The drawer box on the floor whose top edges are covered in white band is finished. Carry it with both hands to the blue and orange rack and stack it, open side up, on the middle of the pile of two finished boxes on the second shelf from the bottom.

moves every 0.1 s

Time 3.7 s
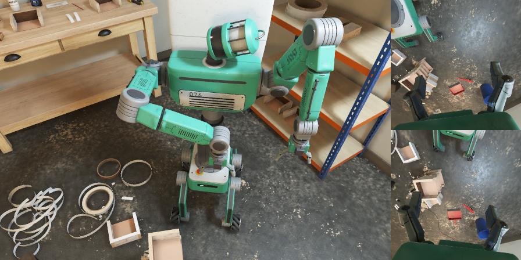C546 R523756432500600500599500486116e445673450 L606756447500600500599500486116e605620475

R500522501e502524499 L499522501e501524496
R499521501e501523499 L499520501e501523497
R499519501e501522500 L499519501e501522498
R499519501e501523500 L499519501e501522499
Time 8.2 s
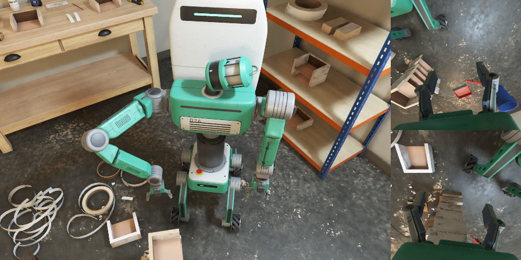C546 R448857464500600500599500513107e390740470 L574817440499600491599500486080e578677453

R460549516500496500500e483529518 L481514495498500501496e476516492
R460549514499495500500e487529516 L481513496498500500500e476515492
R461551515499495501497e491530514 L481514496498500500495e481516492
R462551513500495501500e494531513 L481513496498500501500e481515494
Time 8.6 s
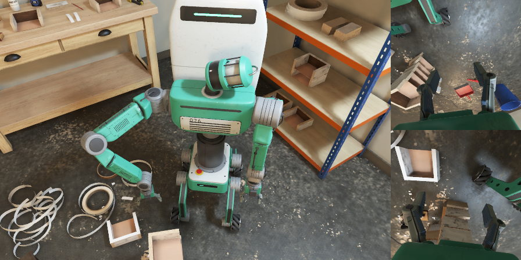C546 R432878470500600500598500519107e384753477 L566823438499599488599500486071e568684450

R464552513500495500496 L482513495498500501496e480516495
R464552513500495500500 L482513496498500500500e481516496
R465553513499496500500 L481513496498500500496e481515497
R467553511499496500500 L482513496498500501500e481516498
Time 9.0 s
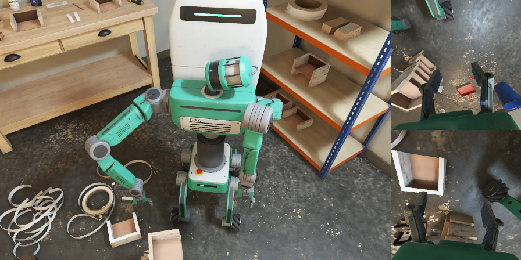C546 R417901476501600501597499526103e383767481 L558829436498599486599500486063e560690449

R468553511499495500500 L482513496498500501496e481515499
R470551510499495501500 L483512496
R474546510500496501497 L485510497499500500500
R484527505 L492506498e497508496
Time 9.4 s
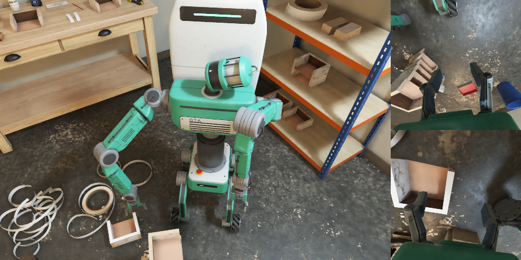C546 R405922480500600501595499532103e389783484 L551834435498599484599499486059e552695449

R494509501 L498502499499500501500e508504493
L501499500499500501500e515501491
Le516501491
Le517501491
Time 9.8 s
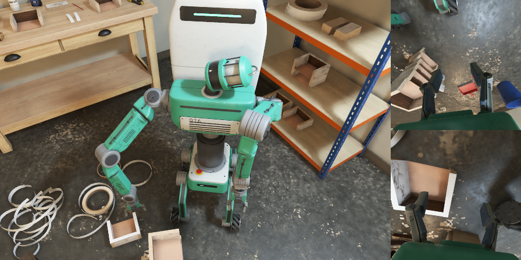C546 R404923480500600500595500532100e391785484 L551834435498599483599500486059e557696446

R500498501 Le518502490
Le520503490
Le523504489
Le527506487
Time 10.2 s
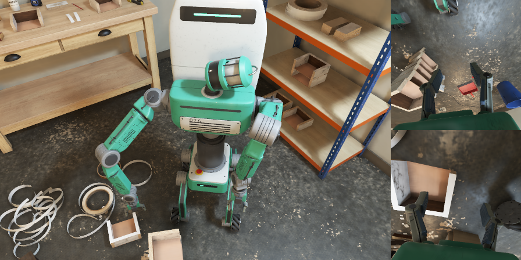C546 R404923480500600500595500532100e391785485 L551834435498599483599500486059e566697441

R497505501499499500500 L498500500e521507489
R491515503 L495503499e506508494
R491517504500499500500 L494504500e496506498
R495508502500499500500
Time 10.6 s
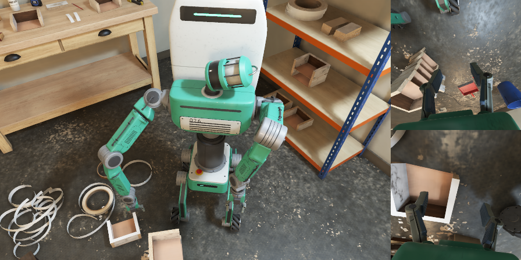C546 R402929481500600500594500533100e393789486 L549836434498599483599500486059e571700438

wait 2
L501499500
hold
L501498500
R501496501 L502498500
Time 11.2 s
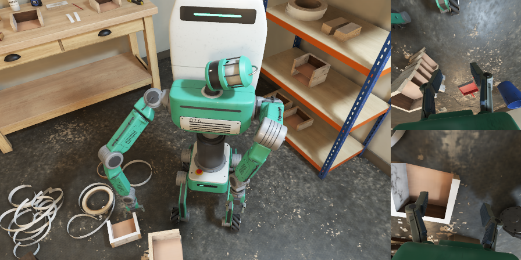C546 R401929481500600500594500534100e393790486 L549835434497599483599500486059e571700438

hold
hold
hold
R500505499 L501498501
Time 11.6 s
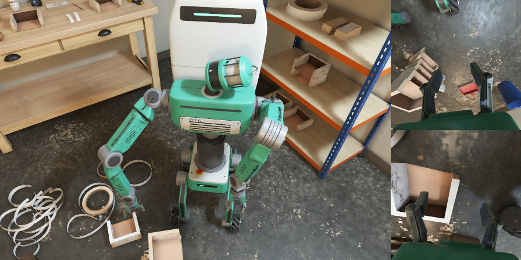C546 R402928481500600500594500534100e393789486 L549835434497599483599500486059e571700438

R499512498
R499519498
R499522497500500500475
R499524498
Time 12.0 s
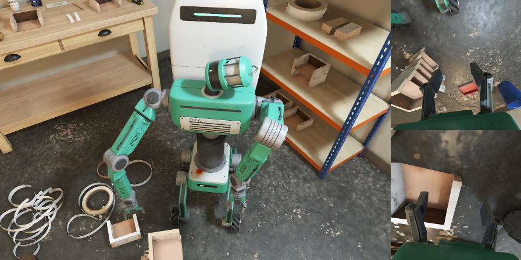C546 R401936480501600500594499534100e400797485 L549835434497599483599500486059e571699438

R499523497500500501470
R499518498
R500512497
R500505499
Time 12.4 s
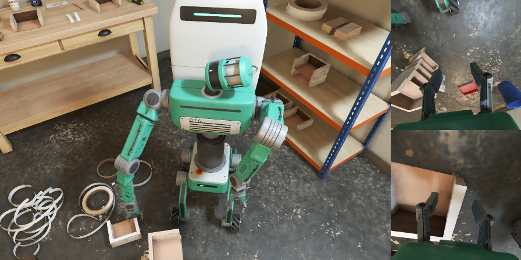C546 R400944479500600501594500533070e412806486 L549835434497599483599500486059e571699438

R501500499499500500500
hold
hold
R500498501500500500460
R500498501500500500460
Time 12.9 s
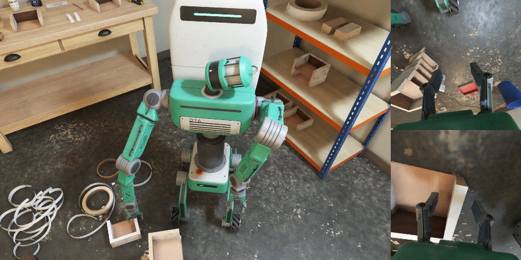C546 R401945479500600500594500533070e412807487 L549835434497599483599500486059e571699438

R500498501500500500460
hold
hold
R500498500500500500460
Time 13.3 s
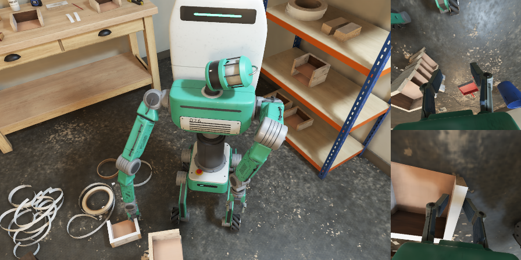C546 R401945479500600500594500533030e412807487 L549835434497599483599500486059e571699438

R500498500500500500468
hold
hold
hold
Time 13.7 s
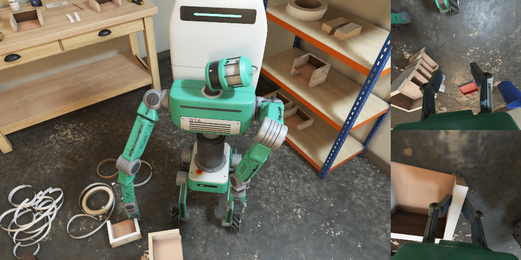C546 R401945479501600500594499533019e413807487 L549835434497599483599500486059e571699438

R501498500500501501500
R507498497500505501500
R514498494500511500500
R523498489500517500500
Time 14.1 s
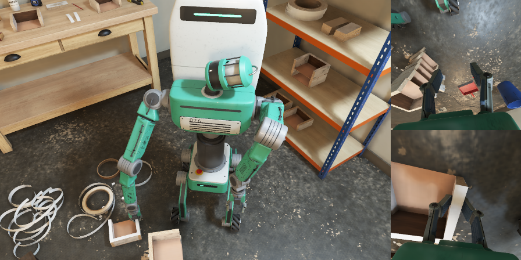C546 R404945477500600500597500524019e415807486 L549835434497599483599500486059e571699438

R528498487500521500500
R531497484499523500500
R531497484499524500500
R532498484500524500500
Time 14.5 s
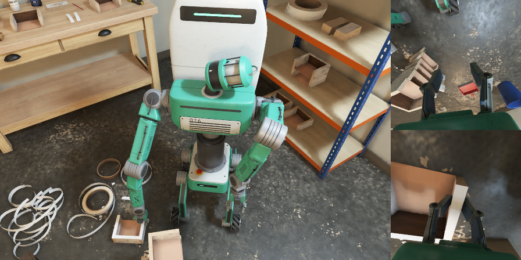C546 R416945471500600500599500490019e424807480 L549835434498599483599500486059e571699438

R532498484500524500500
R531497484499523500500
R528497486499522501500
R522498490500517501500
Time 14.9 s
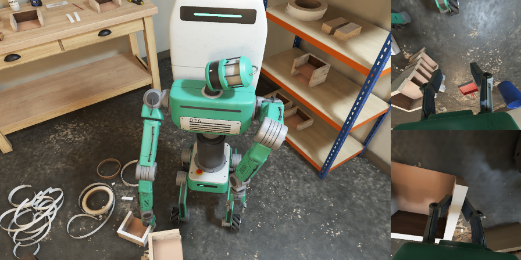C546 R428945464500600500591500459019e437807476 L549835434497599483599500486059e571699438

R517498493500513500500
R508498496500507500500
hold
hold
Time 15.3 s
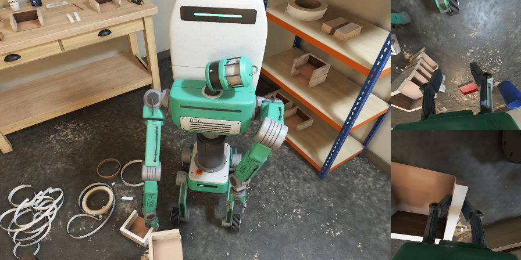C546 R431945463500600501587500451019e444808476 L549835434497599483599500486059e571699438

R500497500
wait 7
R499497501500500500540
R499497501500500500540
R500497500499500500540
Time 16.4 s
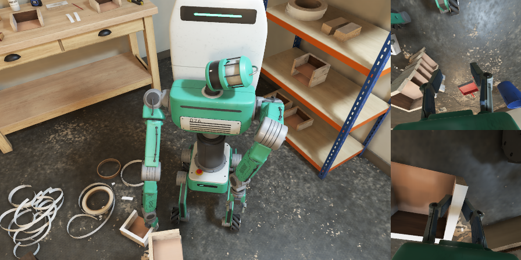C546 R431945463500600501587500451026e443808475 L549835434497599483599500486059e571699438

R501497500499500501540
R500498501
hold
R498493502 L498505500499500500500
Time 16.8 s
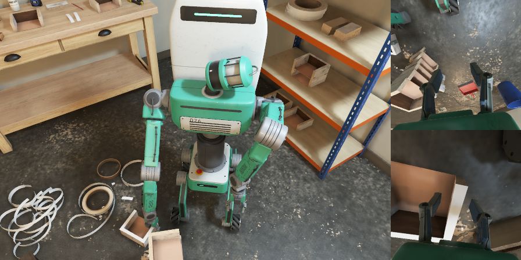C546 R431945463500600500587500451060e443807475 L549835434497599483599500486059e571699438

R498483503 L495516499
R498474503501500500500 L492525498499500500500
R502467501501499499500 L490532498498500500500
R502463499500498499500 L488535497
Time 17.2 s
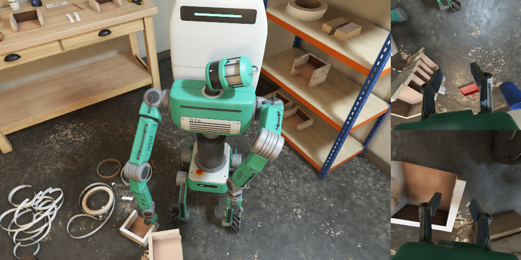C546 R431934463500600500588501452060e427797470 L546847433498598481599500486059e569710434

R501464499 L487540496497500501500
R502469501500497500500 L484548495497500501500
R501477502500495500500 L482557495496500501500e489564493
R500486502500493500500 L481560495496500501500e488566497
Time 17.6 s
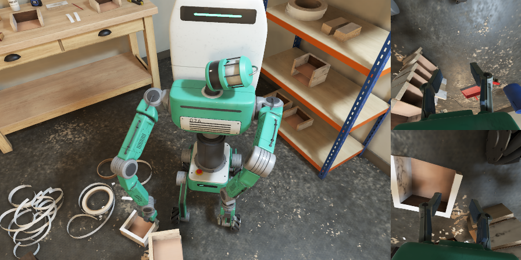C546 R431923462500600499590500457060e414787467 L539868431497597477599500486059e565732431

R499493502501492500500 L482561497496500501500e489567503
R499496502501492500500e505498497 L483561500496500501500e488566508
R500496501500492500500 L485560505496500501500e495569512
R500497502500492500500 L488560511496500501500e504570515
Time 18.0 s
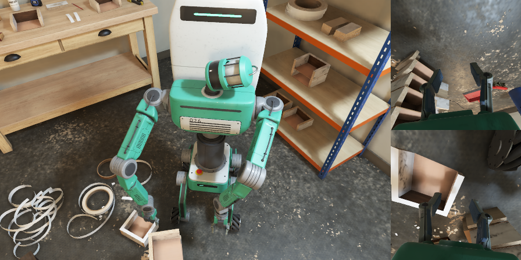C546 R431922463500600500595500468060e414785467 L532894432496596473599500486059e560759434

R500496500500491500500 L492559516495500501500e506569520
R500496500500491500500 L497557524495500501500
R501497501500492500500 L500553531496500501500
R500497501500493500500 L504545536496500501500
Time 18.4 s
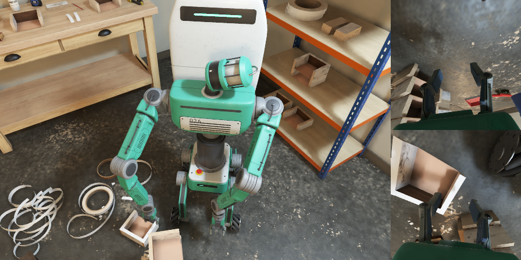C546 R431921463500600500598500480060e415784465 L530918442496594467599500486059e561785444

R500497501500494500500 L507536536
R500497500500495501500 L508525531497501500500
R501497500500497501500 L506515521
L503506511
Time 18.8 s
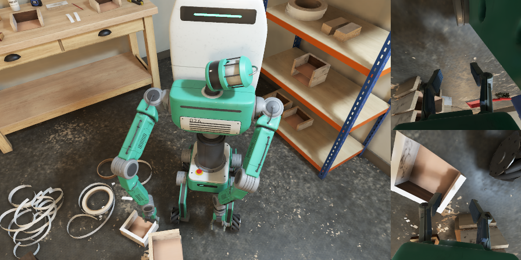C546 R431921463500600500599500486060e416783464 L533928453495593464599499485059e562799453

L501501503
R499499501500500500500
hold
B500498498
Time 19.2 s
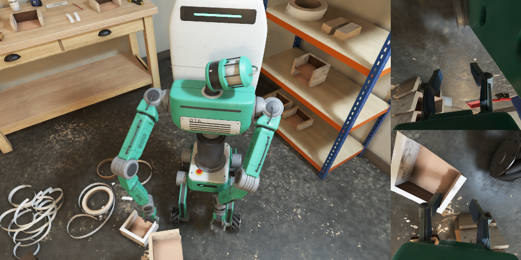C546 R431921463500600500599500486060e416783464 L533928454495593464599499485059e562799454

B499489489
R500498500 B497474474
B495459459
B493447448
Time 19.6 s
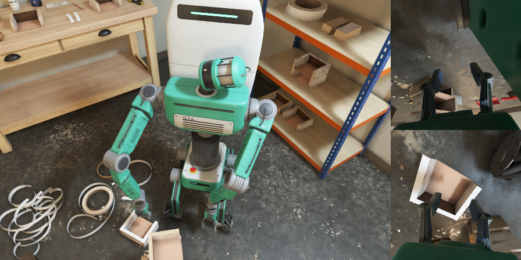C546 R414920474499600501597501477060e403783474 L515928456492593465597500477059e548799453

B492440441
B492439438
B492442440
B493450447
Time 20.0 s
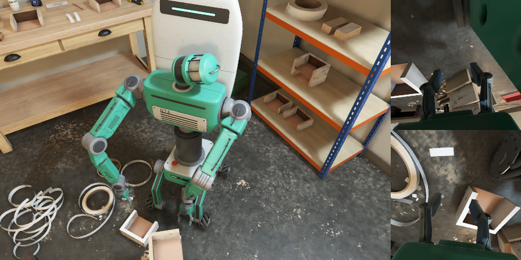C546 R382921502500600500592500461060e370783503 L478928466487593466592499461059e510799458

B495460458
B497474472
B498489487
hold
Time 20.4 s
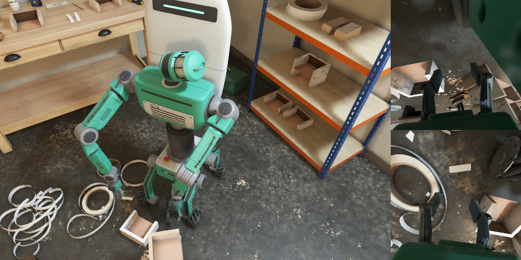C546 R371921514500600500589500455060e357783520 L465928472485593467589499454059e492799463

hold
hold
hold
hold
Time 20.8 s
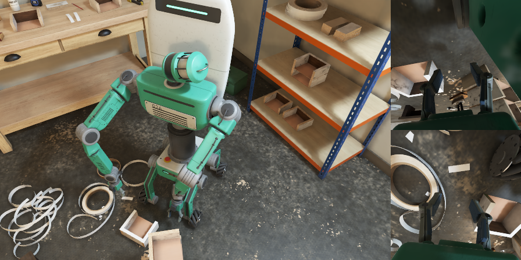C546 R372921513500600500589501455060e358783520 L465928472484593468589500454059e493799462

R500499500 L500499500 B503498499
B511490497
B522478493
B532466491
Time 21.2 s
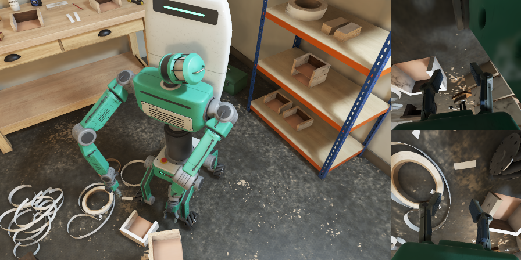C546 R364920512499600501588501453060e352783519 L457928469483593468588500453059e487799461

B536460489
B536461490
B530468491
B521479494
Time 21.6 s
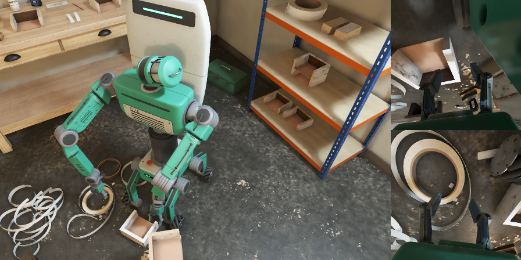C546 R342921510500600500587500451060e330783517 L434928465483593468587499451059e463799455

B510492497
hold
hold
hold
